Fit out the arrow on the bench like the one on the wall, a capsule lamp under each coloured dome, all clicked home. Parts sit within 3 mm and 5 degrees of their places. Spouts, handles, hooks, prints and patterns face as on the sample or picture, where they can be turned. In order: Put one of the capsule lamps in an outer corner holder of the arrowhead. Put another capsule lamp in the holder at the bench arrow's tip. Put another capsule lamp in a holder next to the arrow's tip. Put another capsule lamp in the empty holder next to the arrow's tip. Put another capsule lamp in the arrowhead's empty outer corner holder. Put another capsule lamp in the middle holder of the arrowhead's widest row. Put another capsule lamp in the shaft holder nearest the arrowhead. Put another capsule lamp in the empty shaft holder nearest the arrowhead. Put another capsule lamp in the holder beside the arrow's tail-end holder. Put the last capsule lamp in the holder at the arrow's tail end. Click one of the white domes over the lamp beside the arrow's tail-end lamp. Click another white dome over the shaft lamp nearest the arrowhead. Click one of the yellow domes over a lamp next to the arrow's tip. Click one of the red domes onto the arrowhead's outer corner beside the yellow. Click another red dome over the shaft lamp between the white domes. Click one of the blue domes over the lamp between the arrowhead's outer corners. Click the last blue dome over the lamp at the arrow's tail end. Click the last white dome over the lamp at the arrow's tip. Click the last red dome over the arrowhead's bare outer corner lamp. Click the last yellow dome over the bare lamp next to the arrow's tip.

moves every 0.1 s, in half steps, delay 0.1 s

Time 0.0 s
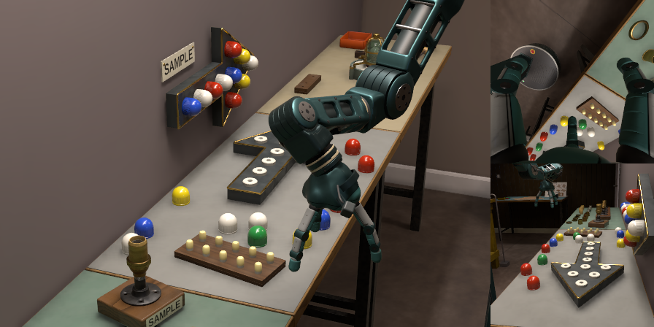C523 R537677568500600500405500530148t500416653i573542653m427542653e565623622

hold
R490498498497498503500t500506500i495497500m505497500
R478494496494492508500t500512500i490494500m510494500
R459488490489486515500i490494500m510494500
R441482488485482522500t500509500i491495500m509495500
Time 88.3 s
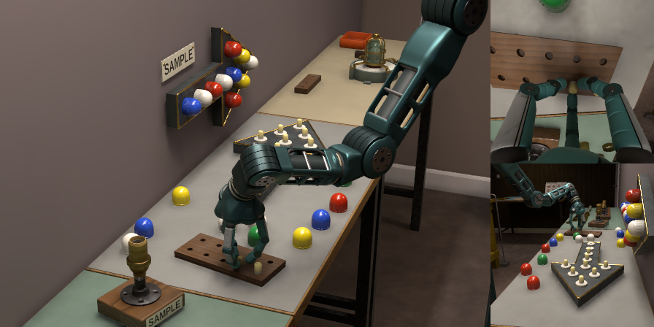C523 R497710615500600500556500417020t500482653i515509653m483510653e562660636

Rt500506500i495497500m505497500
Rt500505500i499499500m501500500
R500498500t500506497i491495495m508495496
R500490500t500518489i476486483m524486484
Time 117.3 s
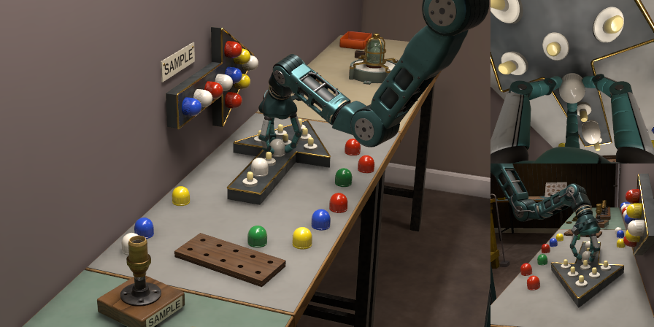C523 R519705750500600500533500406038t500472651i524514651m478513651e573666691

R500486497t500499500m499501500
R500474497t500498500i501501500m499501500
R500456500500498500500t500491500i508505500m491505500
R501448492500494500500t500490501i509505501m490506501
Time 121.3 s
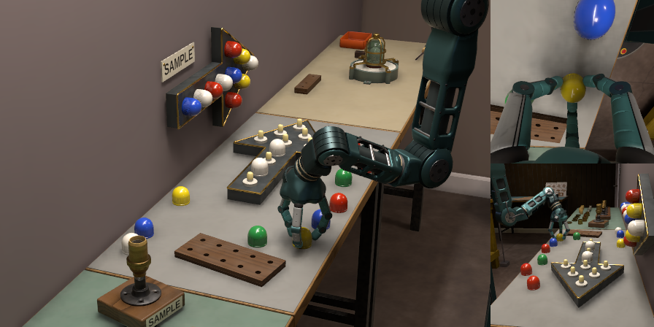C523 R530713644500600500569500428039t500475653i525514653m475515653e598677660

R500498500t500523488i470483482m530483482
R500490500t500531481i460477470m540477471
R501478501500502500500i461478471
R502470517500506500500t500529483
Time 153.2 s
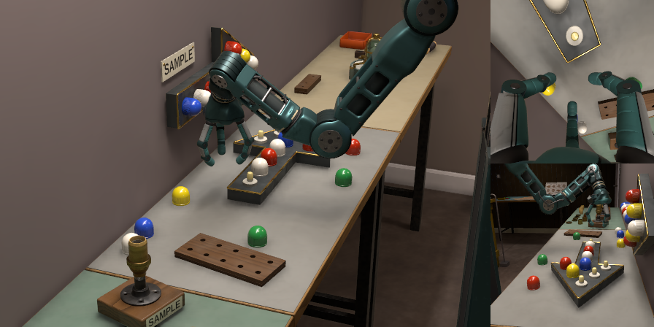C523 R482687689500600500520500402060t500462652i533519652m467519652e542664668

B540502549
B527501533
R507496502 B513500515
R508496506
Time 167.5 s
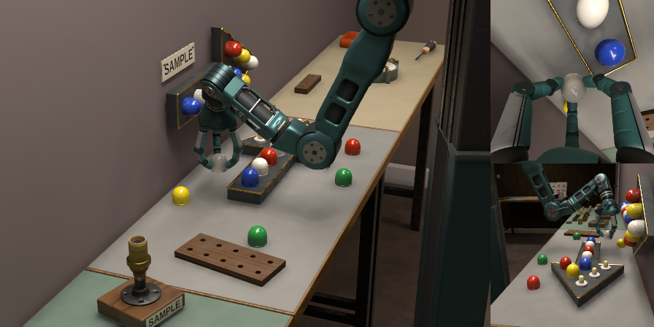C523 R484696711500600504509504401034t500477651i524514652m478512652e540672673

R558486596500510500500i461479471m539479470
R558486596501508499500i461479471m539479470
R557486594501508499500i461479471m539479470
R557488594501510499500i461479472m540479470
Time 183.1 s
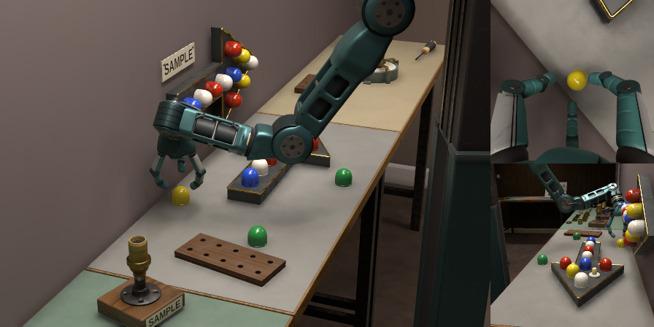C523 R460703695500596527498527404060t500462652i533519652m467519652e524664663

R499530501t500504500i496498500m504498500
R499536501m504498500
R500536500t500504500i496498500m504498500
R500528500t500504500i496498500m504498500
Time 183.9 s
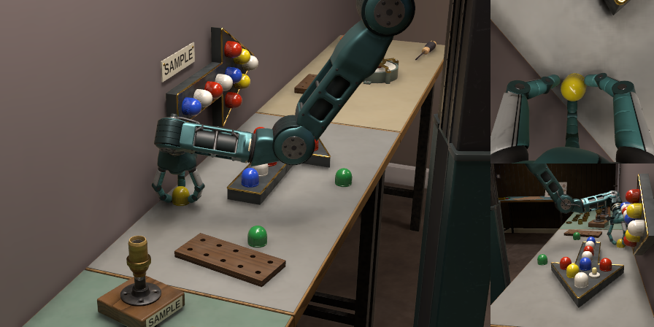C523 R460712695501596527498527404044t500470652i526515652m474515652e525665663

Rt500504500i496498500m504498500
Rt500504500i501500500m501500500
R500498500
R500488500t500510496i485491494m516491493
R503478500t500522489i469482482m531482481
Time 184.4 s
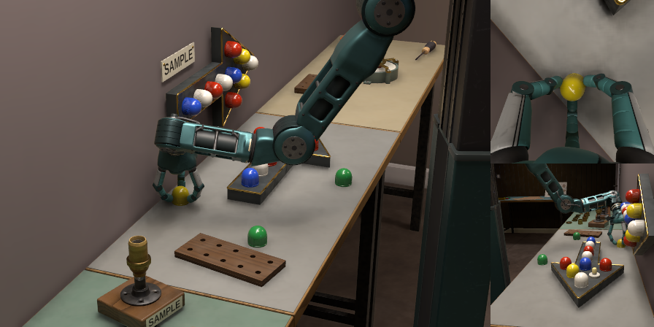C523 R460712695501596527498527404039t500474652i526515652m476514653e525665663

R520472504500502500500t500531482i459477470m540477469
R539470511501504499500t500530483i461478471m539478470
R556468530501506499500m538479471
R568466549500508500500m537479472
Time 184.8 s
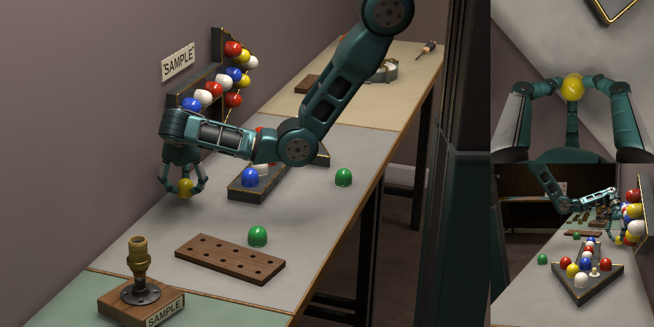C523 R465706697501596528496528404034t500476651i523513652m479512651e530668664

R572468567500510500500
R572472578500510500500
R570476585500510500500
R567478588501508499500
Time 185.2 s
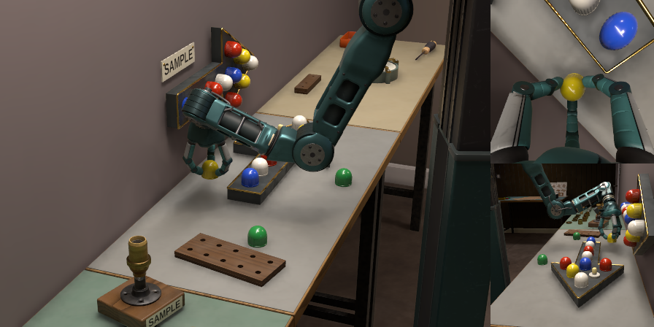C523 R479700709502596527490527404034t500476651i523513652m479512651e538671668

R565480589501510499500
R563482589501510499500
R561482590501510499500
R560484591501510499500
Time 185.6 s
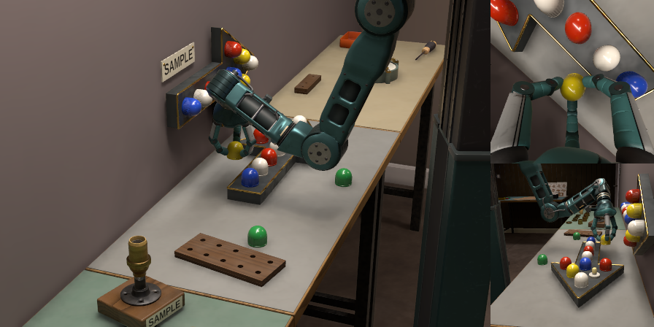C523 R495695731505596527483527405034t500476651i523513652m479512651e544673676

R558486593500510500500
R558488596500510500500
R556490597501510499500
R554492597501508499500i461478471m538480472
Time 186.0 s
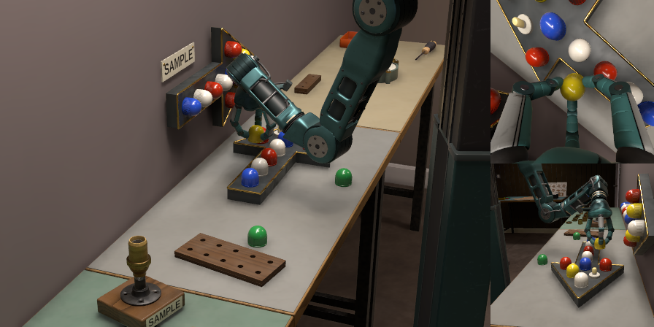C523 R507692749506596526477527407034t500476651i523513652m479512651e546672682

R551494597503508500500i461478471m538480472
R549496598503510500500i461478471m538480472
R541502592501510499500i461478471m538480472
R531508580500508500500i461478471m538480472
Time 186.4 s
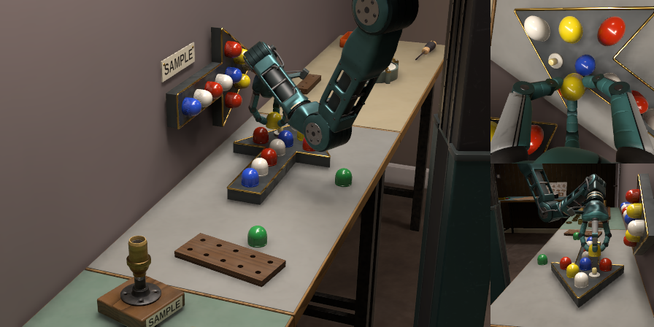C523 R518691770509596526470527409034t500476651i523513652m479512651e546669692

R515514559i461478471m538480472
R501518537503502500500i461478471m538480472
R498514515503502500500i461478471m538480473
Ri461478471m538480473
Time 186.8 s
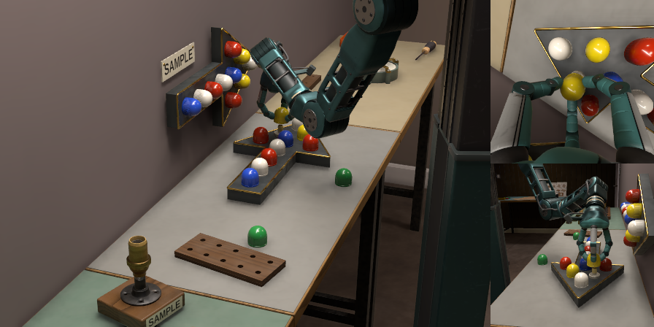C523 R522694784510596525466527410034t500476651i523513652m479512651e545665701

R499502499i461478471m538480473
Ri461478471m538480473
Ri461478471m538480473
Ri461478471m538480473
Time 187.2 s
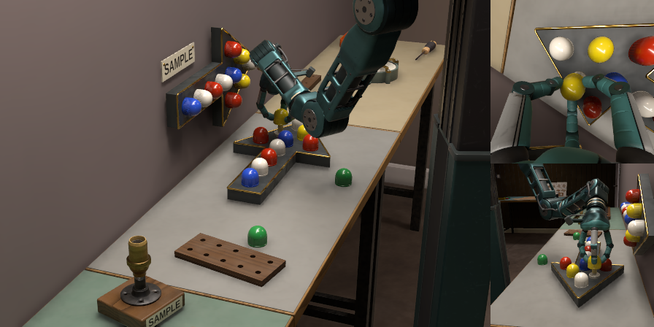C523 R522695784510596526466528410034t500476651i523513652m479512651e545665701

R500502500i461478471m538481473
R499510496i461478471m538481473
R498522494i461478471m538481473
R497526497i461478471m538481473
R500526500i461478471m538481473
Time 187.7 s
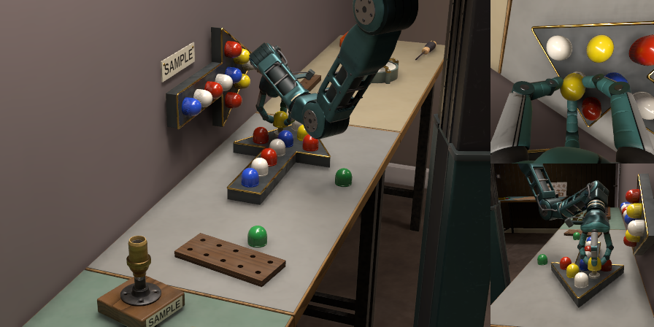C523 R522698783510596526466528410034t500476651i523513652m479512651e546666699

R500522500i461478471m538481473
R500520500i461478471m538481473
R500518500i461478471m538481473
R501520499i461478471m538481473
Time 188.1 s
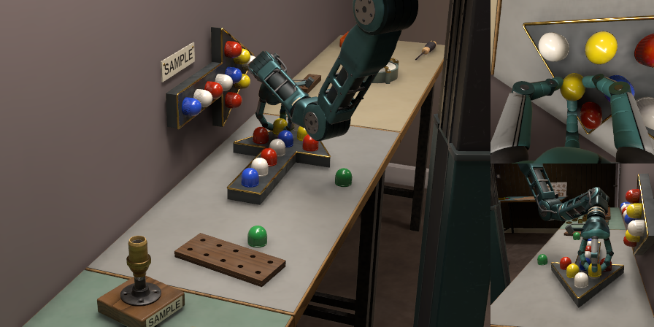C523 R522702783510596526466528410034t500476651i523513651m479512651e546666699

R501524499i461478471m538481473
R502530496i461478471m538481473
R500536494i462479472m538481473
R502544493i462478473m537478472
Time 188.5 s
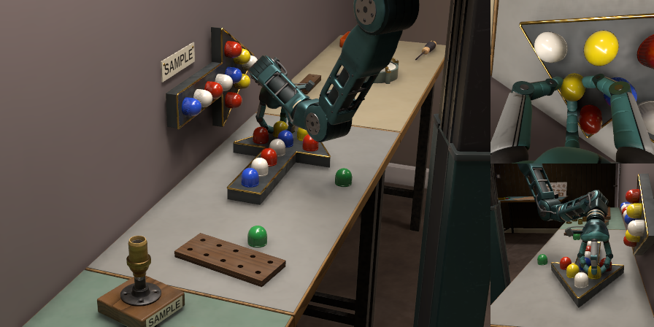C523 R522704783510596528466529411034t500475651i523513651m479512651e547667698

R502544493
hold
hold
R501526499t500516493i479488490m521488489
R500512500t500500501i499500500m501500500
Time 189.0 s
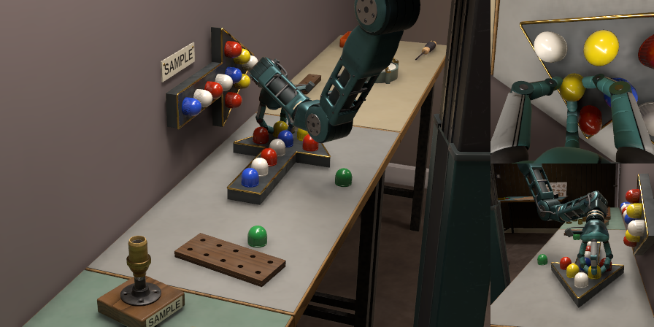C523 R522704783509595529466530411034t500475651i523513650m479512651e547667698

R500504503t500499500i500500501m499500500
R500498500t500498500i501500500
R500486500t500498500m499500500
R500474500t500497500i501500500m499501500
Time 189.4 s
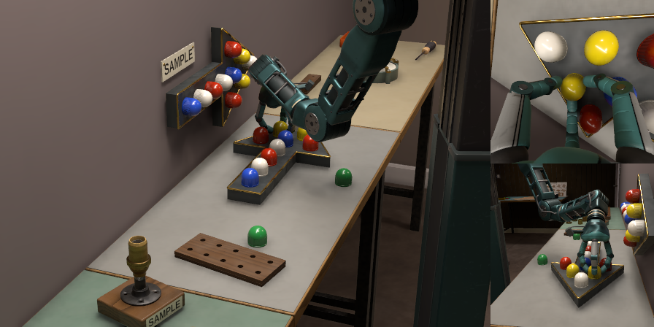C523 R522704783510596526466528410039t500472652i525515651m477513651e546667698

R501456501t500492500i506504500m492505500
R501446499i507504501m491505501
R507432483t500494501
R512426465t500497501
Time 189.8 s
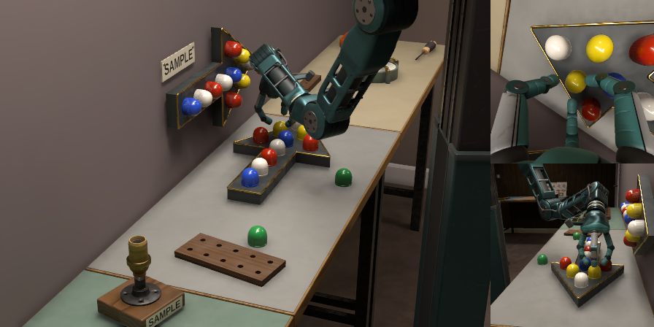C523 R522696783510596526466528410051t500466652i529517652m472516652e545666700

R523434442
R532448424
R532462424
R527470436
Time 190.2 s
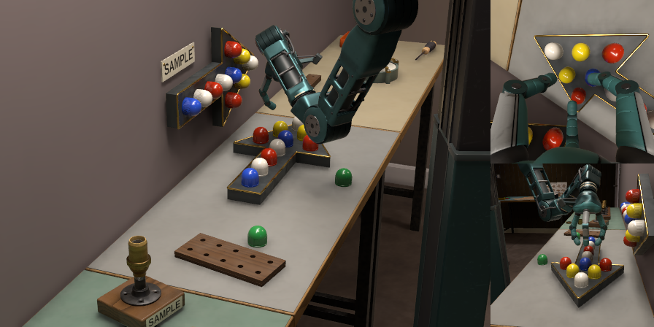C523 R527680769509596527466528410057t500463653i532518652m468518652e548669694

R520478453
R513486467
R507494483
hold
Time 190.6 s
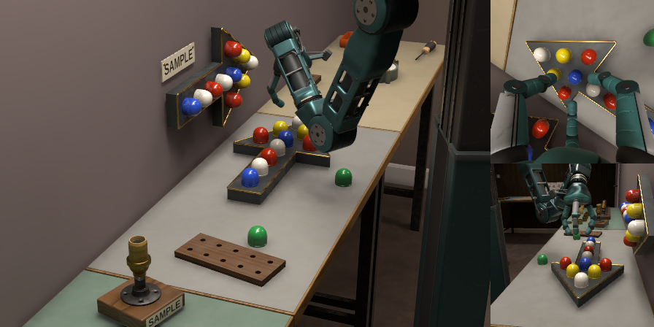C523 R531676760509596526466528410057t500463653i532518652m468518652e549670690

R500500500
hold
hold
hold
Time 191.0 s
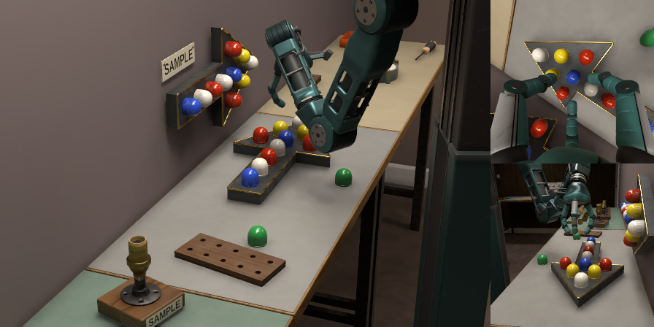C523 R531676760510596526466528410057t500463653i532518652m468518652e549670691

hold
hold
hold
hold
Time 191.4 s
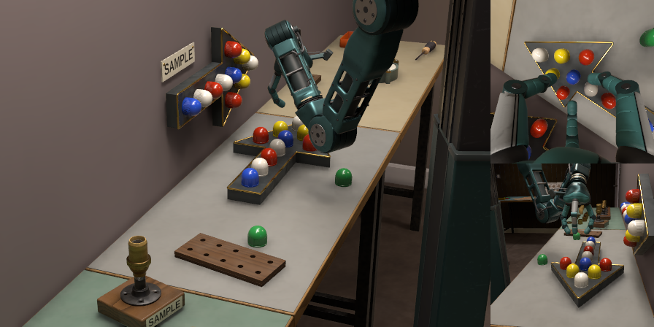C523 R531676760510596526466528410057t500463653i532518652m468518652e549670691

done
